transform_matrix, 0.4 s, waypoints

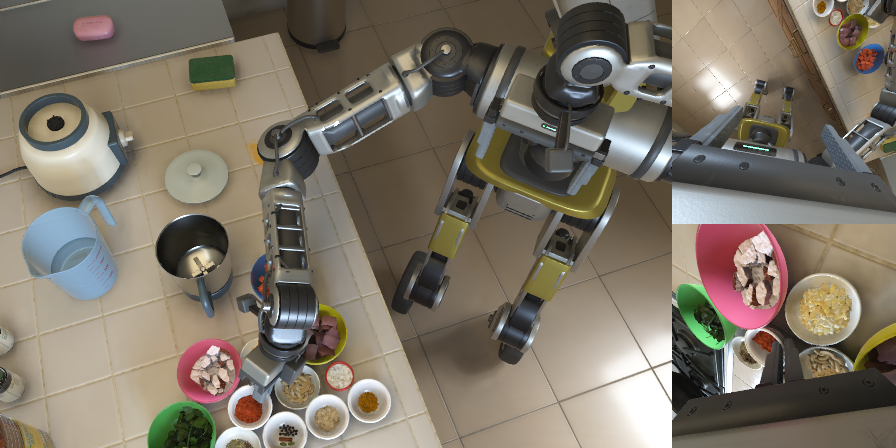R 615 -274 933, 45 -8 -89, -88 15 -45, 5. L 276 -43 1292, 0 0 -100, 0 -100 0, 110. Camera 768 -75 1941, -42 -20 -88, -44 90 1
right matrix: -0.173 -0.877 0.448 0.615 -0.985 0.153 -0.079 -0.274 0.001 -0.455 -0.891 0.933; gripper: 0.005
left matrix: 1.000 0.000 0.000 0.276 0.000 -1.000 0.000 -0.043 0.000 0.000 -1.000 1.292; gripper: 0.110

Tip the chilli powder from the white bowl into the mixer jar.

right matrix: -0.155 -0.880 0.449 0.611 -0.988 0.138 -0.070 -0.274 0.000 -0.454 -0.891 0.992; gripper: 0.007
left matrix: 1.000 0.000 0.001 0.276 0.000 -1.000 0.000 -0.043 0.001 0.000 -1.000 1.292
